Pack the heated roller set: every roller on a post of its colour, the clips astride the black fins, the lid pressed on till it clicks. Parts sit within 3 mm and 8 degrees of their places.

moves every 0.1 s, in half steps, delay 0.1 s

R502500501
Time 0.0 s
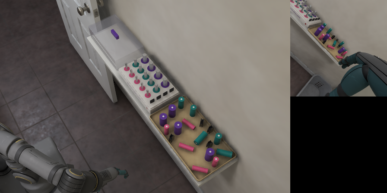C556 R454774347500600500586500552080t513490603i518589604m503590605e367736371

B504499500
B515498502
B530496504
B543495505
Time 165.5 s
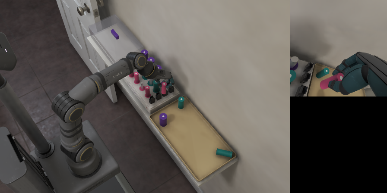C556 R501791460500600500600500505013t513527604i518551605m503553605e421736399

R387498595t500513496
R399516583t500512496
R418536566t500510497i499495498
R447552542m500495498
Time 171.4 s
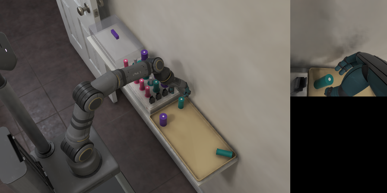C556 R520811459499600499598500480041t513512605i518566605m503567606e435742413

hold
hold
hold
hold
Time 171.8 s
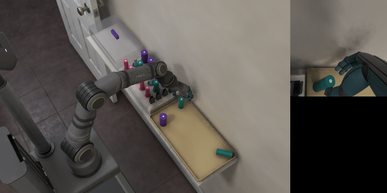C556 R523814458500600500598500478041t513512605i518566605m503567606e437744415

hold
R502518501t500505500i500495500m501494500
R502536501
R503548499t500505500i500495500m500494500
R503546499t500505500i500495500m500494500
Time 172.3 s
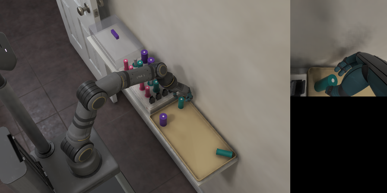C556 R523817458500600500598500478033t513516605i518562605m504562606e438744415

R503532499t500505500i500495500m500494500
Rt500505500i500495500m500494500
Rt500505500i500495500m500494500
Rt500500499i500495500m500499500
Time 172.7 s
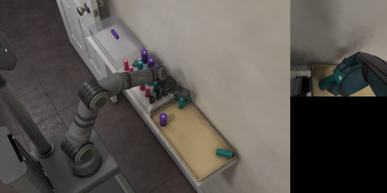C556 R523822458500600500598500478023t513521605i518556605m503556606e439745417

Ri500497500m500500499
Rt500507498i499498499m500497498
Rt501513497i499496498m500495498
Rt501513498
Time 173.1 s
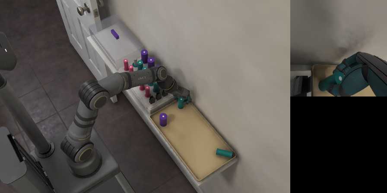C556 R523822458500600500598500478021t513520604i518554605m503555605e439745417

Rt501511498i500495499
hold
R501496498
R501474498t500510498
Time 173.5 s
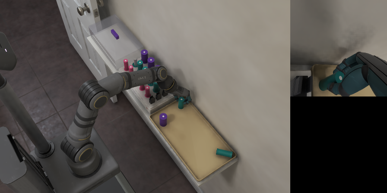C556 R523822458500600500598500478020t513522604i518555605m503555605e439745417

R498448499500498500500
R490416507500494500500
R479396517500488500500
R461390532500484500500
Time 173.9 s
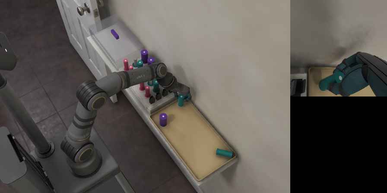C556 R522815458500600500598500479020t513522605i518555605m503555605e438744415

R443396546500482500500
R425410560500482500500
R415424568500482500500
R408438574500482500500
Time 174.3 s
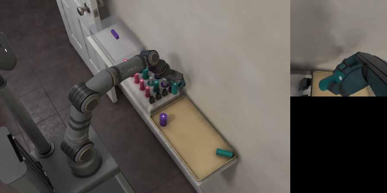C556 R513799465500600500599500489020t513522605i518555605m503555605e432741411

R404448579500482500500
R400462581499482502500
R403476580499482502500
R418506566499484502500
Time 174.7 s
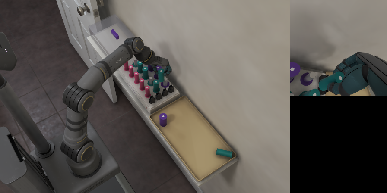C556 R499791477500600500600500498020t513522605i518555605m503555605e427739411

R442534548
R468552527502494501500
R485554513502496501500
R494540504
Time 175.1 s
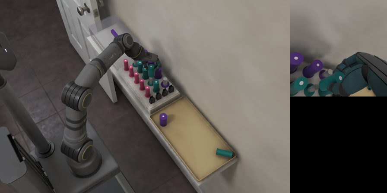C556 R489796485500600500600500504020t513522605i518555605m503555605e426740412

hold
hold
hold
R503500499
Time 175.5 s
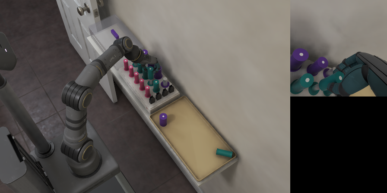C556 R489800485500600500600500505020t513522605i518555605m503555605e426740413

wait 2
R503502499
R502504501
R502510501
R502512501
R501514498
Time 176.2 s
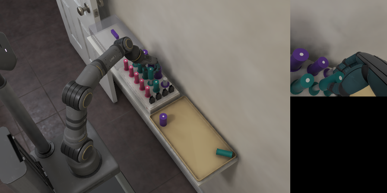C556 R489800485500600500600500505020t513522605i518555605m503555605e426740413

R501514498
R501516498
R501516498
R503516499
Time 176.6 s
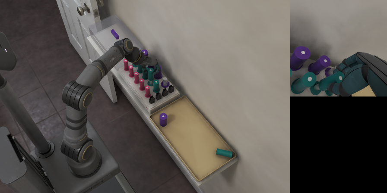C556 R489802485500600500600500505020t513522605i518555605m503555605e426740413

R503516499
R503516499
R501516498
R501516498
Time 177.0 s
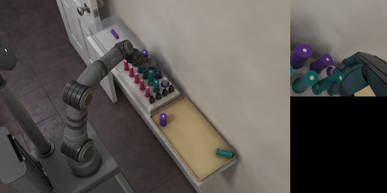C556 R489805485500600500600500505020t513522605i518555605m503555605e427740414

R501516498
R503516499t499509498
R503516499
R503514499
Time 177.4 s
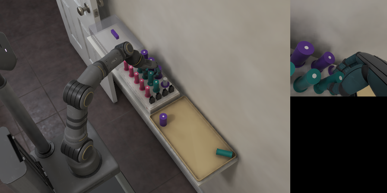C556 R489808485500600500600500505020t513522605i518554605m503555605e427740414

R501514498
R501514498
R501516498
R503514499
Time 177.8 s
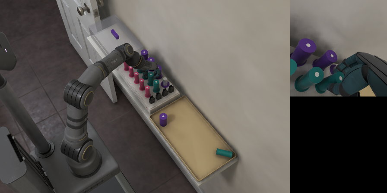C556 R489810485500600500600500505020t512522605i518554605m503555605e427741415

hold
hold
hold
hold
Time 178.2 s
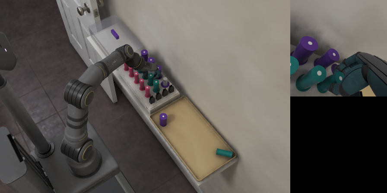C556 R489812485500600500600500505020t512522605i518554605m503555605e427741415

Rt500506499i500497499m500497499
R501498498t500501500i500499500m500499500
R501496498t500499500i500501500m500501500
R498490499t500499500i500502500m500502500
R498466499t500498500i500503500m500503500
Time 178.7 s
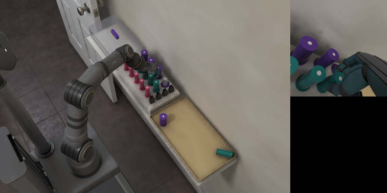C556 R489812485500600500600500505023t512520605i518555605m503556606e427741415

R501440494t500498500i500503500m500503500
R508426468500506500500t500493500i500508500m500508500
R518430438500510500500t500489500i500513500m500512500
R526454402499516502500t500491500
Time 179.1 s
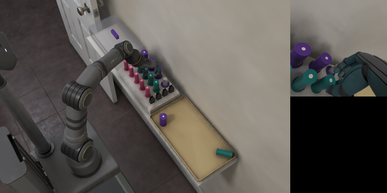C556 R489805484500600500600500504029t512517605i518559605m503560606e426740413

R534480377499518502500
R536502362499520502500
R537516354500520500500
R537526356500522500500
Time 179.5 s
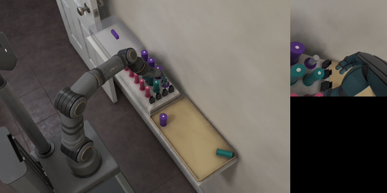C556 R493800468499600500600501496048t512509605i518570605m503570606e422737404

R536536358500522500500
R532548369498520499500
R529556386497518501500
R520560419498514499500
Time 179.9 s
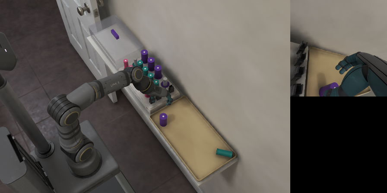C556 R499806444500600500599500483049t512508605i518570605m503570606e418736396

R512556450500510500500
R507540477500506500500
hold
hold
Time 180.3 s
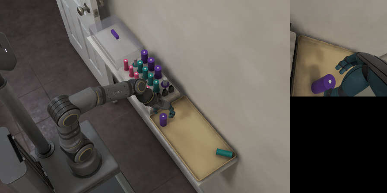C556 R501814436500600500598500478049t512508605i518570605m503570606e418736395

R501504498
hold
hold
R502518501t501502500i500497500m500497500
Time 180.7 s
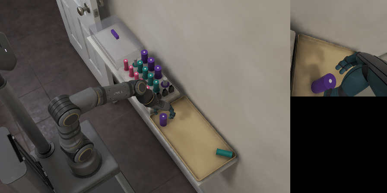C556 R501814436500600500597500478049t512508605i518570605m503570606e418736395

R502536501t501504500i500495500m500495500
R504548502m500494500
R504546502t500504500i500495500m500494500
R502532501t500504500i500495500m500494500
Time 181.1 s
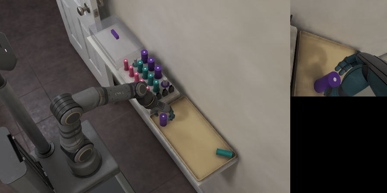C556 R502819436500600500597500478041t513512605i518566605m503565606e420736397

R502518501t500504500i500495500m500494500
Rt500504500i500494500m500494500
Rt500505500i500494500m500494500
Rt500506500i500494500m500494500
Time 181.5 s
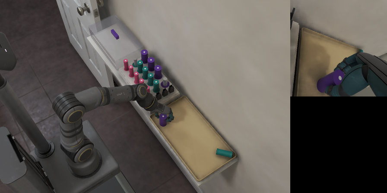C556 R502823436500600500597500478030t513515605i518559606m503558606e421736398

Rt500502499i500498499m500498499
R501500498t500507499i499496499m501497499
Rt500513497i499494498m501496498
Rt501517496i499491498m500495498
hold
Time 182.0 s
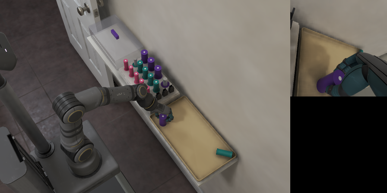C556 R502823436500600500597500478027t513517605i518557605m504556606e421736398

R502496501t501515497m500494498
R503472504500496500500t500512498i500492498m501495498
R502442510500492500500t500509498i500493498
R503412530500488500500t500510498
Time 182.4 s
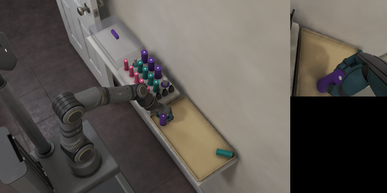C556 R502821436500600500598500478027t513517605i518557605m503557606e421736398

R505396555500486500500i499494498
R509398584500482500500m500496499
R511408604500482500500
R511424622500480500500
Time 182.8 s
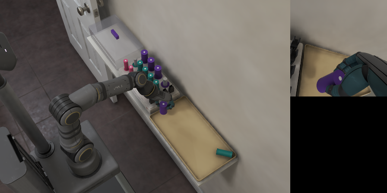C556 R503806445500600500599500486027t513517605i518557605m503556605e419736397

R511436631500482500500t500513497i500493498m500495498
R513450638500480500500t500515497i500492498
R514462639500482500500
R512482634500482500500m501494498
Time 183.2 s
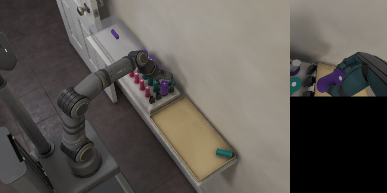C556 R504796465500600499600500496027t513517604i518557605m503556605e424737404

R511500618502484501500
R508522583
R505536546
R502532519
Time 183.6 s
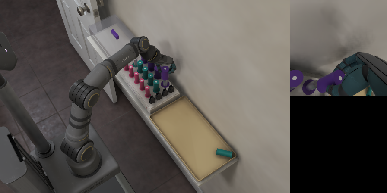C556 R505796482499600499600501504027t513517604i518557605m503556605e432742415

R503520504501498498500
hold
R501502498
hold
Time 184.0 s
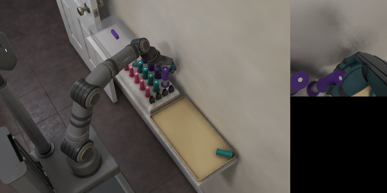C556 R506800483500600500600500505027t513517604i518557605m503556605e433743417

hold
hold
R500502500497500501500
R500506500496500500500
R500510500
